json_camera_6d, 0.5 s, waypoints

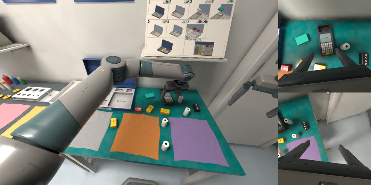R 512 73 437, 9 66 75, 86 33 -40, 128. L 220 33 688, -2 50 86, 100 -3 5, 96. Base. Head 6 40. Camera 549, 0 -76 -65
{"right": {"position": [0.512, 0.073, 0.437], "rotation": [0.508, -0.675, 0.535, 0.856, 0.330, -0.398], "gripper": 0.128}, "left": {"position": [0.220, 0.033, 0.688], "rotation": [-0.054, -0.864, 0.500, 0.998, -0.034, 0.048], "gripper": 0.096}, "base": [0.000, 0.000, 0.000], "head": [0.106, 0.699]}

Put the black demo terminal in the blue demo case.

{"right": {"position": [0.512, 0.073, 0.437], "rotation": [0.508, -0.675, 0.535, 0.856, 0.329, -0.398], "gripper": 0.128}, "left": {"position": [0.230, 0.032, 0.761], "rotation": [-0.067, -0.866, 0.495, 0.998, -0.049, 0.049], "gripper": 0.096}, "base": [0.000, 0.000, 0.000], "head": [0.105, 0.697]}
